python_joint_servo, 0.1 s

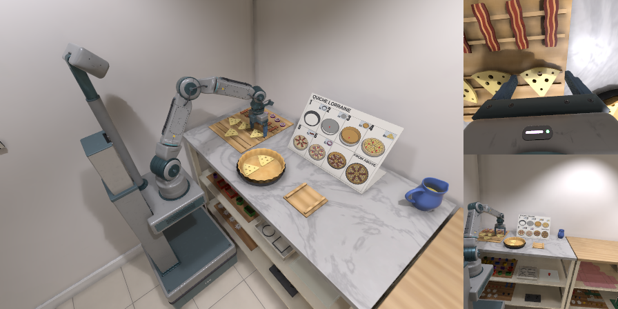R joints -17 33 -33 88 19 65 -20, 604 -52 39, 0 1 -100, 0 -100 -1, 99. Torso joints 376. Base. Camera -109 -882 820, 40 64 -65, 80 -60 -10
arm.servo_j([-0.294, 0.570, -0.572, 1.540, 0.337, 1.130, -0.346])
arm.gripper.move(0.099)
torso.move(0.376)
base.move(0.000, 0.000, 0.000)

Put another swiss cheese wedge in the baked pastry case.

arm.servo_j([-0.290, 0.579, -0.566, 1.552, 0.342, 1.109, -0.352])
